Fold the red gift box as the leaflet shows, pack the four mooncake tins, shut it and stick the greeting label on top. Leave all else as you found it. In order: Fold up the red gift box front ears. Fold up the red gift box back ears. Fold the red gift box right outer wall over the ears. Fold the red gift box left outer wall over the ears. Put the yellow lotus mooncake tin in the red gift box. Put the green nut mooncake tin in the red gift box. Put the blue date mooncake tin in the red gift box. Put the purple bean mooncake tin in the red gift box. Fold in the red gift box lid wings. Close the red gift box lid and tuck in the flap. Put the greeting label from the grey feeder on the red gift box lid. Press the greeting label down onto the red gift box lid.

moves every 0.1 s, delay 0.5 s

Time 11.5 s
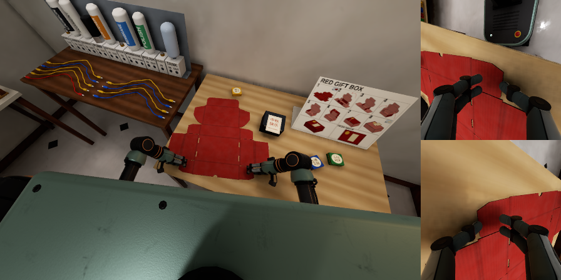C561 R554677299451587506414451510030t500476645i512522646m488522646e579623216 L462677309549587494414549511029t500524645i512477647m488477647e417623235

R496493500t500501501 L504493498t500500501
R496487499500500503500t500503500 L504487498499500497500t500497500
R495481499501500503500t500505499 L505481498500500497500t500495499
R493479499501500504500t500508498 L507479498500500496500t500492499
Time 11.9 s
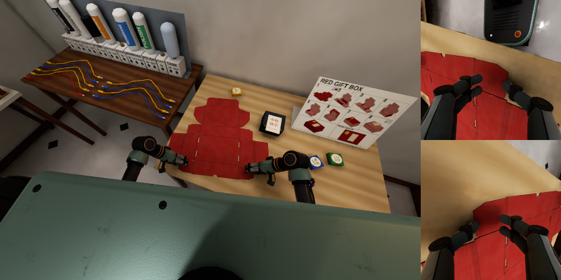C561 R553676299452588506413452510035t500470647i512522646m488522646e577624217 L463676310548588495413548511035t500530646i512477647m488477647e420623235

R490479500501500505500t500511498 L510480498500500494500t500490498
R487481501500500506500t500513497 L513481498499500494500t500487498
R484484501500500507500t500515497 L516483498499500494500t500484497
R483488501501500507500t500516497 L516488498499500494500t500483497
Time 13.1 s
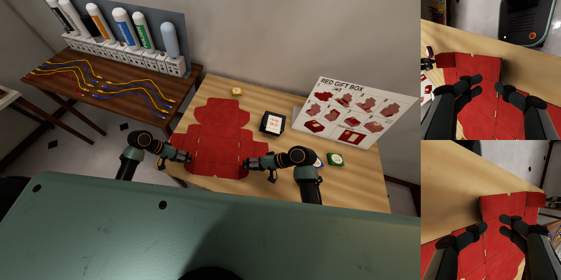C561 R548662299440580507421440509020t500485643i512522646m488522646e583622216 L468662308560580492421561510020t500514642i512477647m488477647e413621236

R502506499500500501500
L500500499
hold
hold
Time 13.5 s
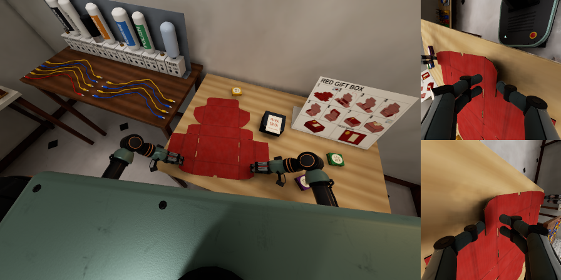C561 R557671298435575508425434509026t500479645i512522646m488522646e593618214 L459671309565575492425566509025t500520645i512477647m488477647e404617237

hold
R500499499
L500499499
R500499499
hold
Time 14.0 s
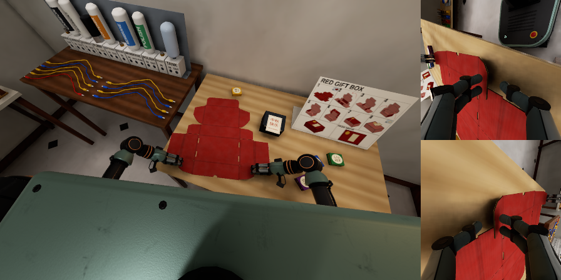C561 R558674297433574508426433509029t500476646i512522646m488522646e593618214 L458674309566574492426567509030t500524645i512477647m488477647e404617237

hold
R494501499t500506500i500496501m500496501 L505501498500500499500t500495500i500505500m500505500
R488503499500500501500 L509503497500500498500
R485503498500500502500t500506500i500495500m500495500 L511503497t500495500i500505500m500505500
R487503498501501502500t500506500i500494500m500494500 L511503497500501498500t500495500i500505500m500505500
R488503499500501502500t500506500i500494500m500494500 L510502497t500495500i500505500m500505500
R490502499t500506500i500494500m500494500 L508502497500500499500t500495500i500505500m500505500
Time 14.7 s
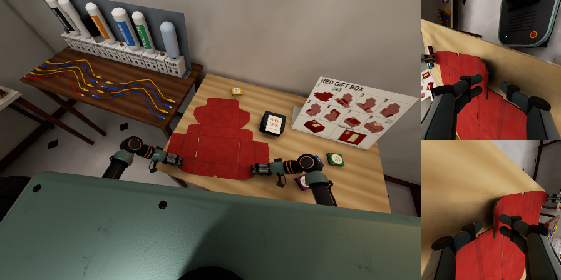C561 R557674297433574508426433509027t500477646i512522646m488522646e592619214 L459674309567574492426567508028t500523645i512478647m488478647e404617237

Rt500506500i500494500m500494500 L504501498499499500500t500495500i500505500m500505500
R498500499499501500500t500506500i500494500m500494500 L501500499t500495500i500505500m500505500
R499500499499502501500t500506500i500494500m500494500 L500499500499498500500t500495500i500505500m500505500
R500499500499502501500t500501500i500494500m500497500 L500499500498498500500t500495500i500505500m500505500
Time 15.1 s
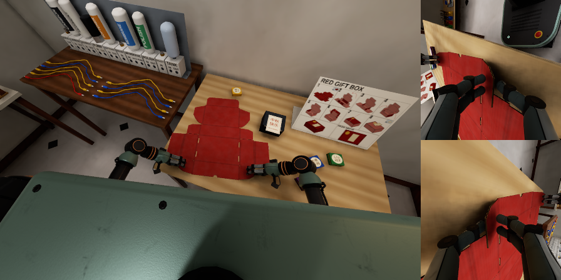C561 R551675297431572509428431509013t500485646i512515647m488515647e586621214 L464675308569572491428569509014t500516645i512485647m488485647e409620236

R500499500499501500500t500506496i500495497m500495497 Lt500501500i500506500m500506500
R500499500498501500500t500513493i500492495m500490495 L501499500499499500500t500495498i500504498m500505498
R500499500498502500500t500518491i500489494m500488494 L500500499499498500500t500488494i500507496m500508495
Rt500516492 L500499499499498500500t500482491i500510495m500511494
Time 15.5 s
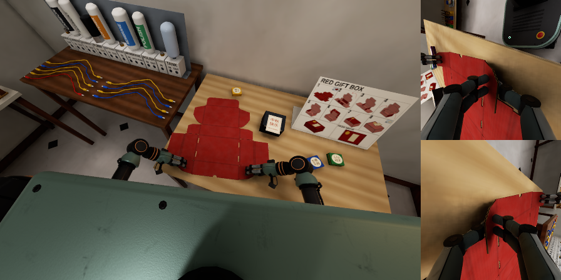C561 R549676297431572509429430511001t500491646i512509647m488510648e585621214 L465676308569572491428569507003t500510645i512490647m488490647e410620235

Rm500487494 Li500510495
Li500511495m500513494
L499500500
hold
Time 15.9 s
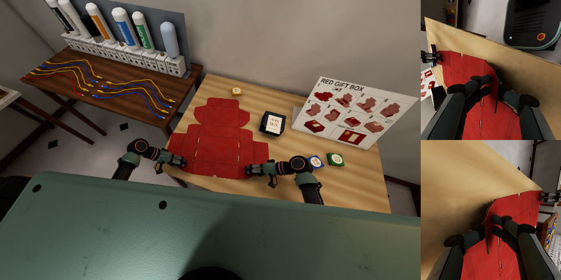C561 R549676297431572508430430514000t500492645i512508646m488508647e585621214 L465676308569572491428569504001t500511646i512493647m488492647e411620236

hold
B498501498
B489506491
B475513480
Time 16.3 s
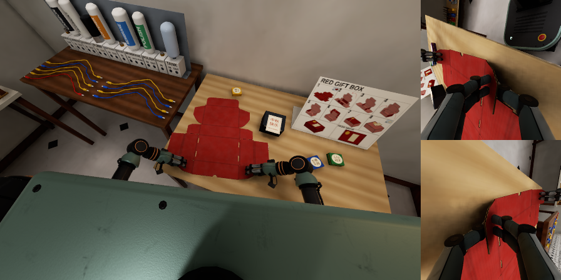C561 R549676297431572509430431515000t500493645i512508646m488509647e585621214 L465676308569572492428570503000t500508645i512493646m488492647e411620235

B463520471
B460522468
L498499497500500500500 B464520471
L499500502 B475513480
